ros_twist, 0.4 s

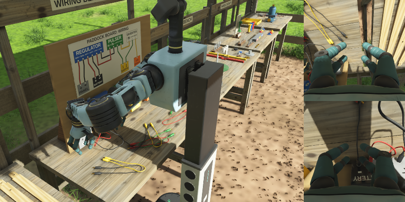R 422 36 96, 5 0 -100, 11 99 0, 24, tips 19 -20 131, 19 20 131, -19 20 131, -19 -20 131. L 296 402 236, 7 -1 -100, 17 99 0, 35, tips 19 26 131, 19 -26 131, -19 -26 131, -19 26 131. Base. Camera -489 977 992, 49 -72 -49, -83 -56 -2

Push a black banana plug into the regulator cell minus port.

right_twist: {linear: {x: -0.015, y: -0.022, z: 0.007}, angular: {x: 0.01, y: 0.01, z: -0.12}}
right_gripper: {position: 0.026}
right_thumb: {thumb_x: 0.000, thumb_y: -0.007, thumb_z: 0.000}
right_index: {index_x: 0.000, index_y: 0.006, index_z: 0.000}
right_middle: {middle_x: 0.000, middle_y: 0.006, middle_z: 0.000}
right_ring: {ring_x: 0.000, ring_y: -0.007, ring_z: 0.000}
left_twist: {linear: {x: 0.001, y: 0.001, z: -0.001}, angular: {x: 0.00, y: 0.00, z: 0.00}}
left_gripper: {position: 0.036}
left_thumb: {thumb_x: 0.000, thumb_y: 0.000, thumb_z: 0.000}
left_index: {index_x: 0.000, index_y: 0.000, index_z: 0.000}
left_middle: {middle_x: 0.000, middle_y: 0.000, middle_z: 0.000}
left_ring: {ring_x: 0.000, ring_y: 0.000, ring_z: 0.000}
cmd_vel: {linear: {x: 0.000, y: 0.000}, angular: {z: 0.000}}
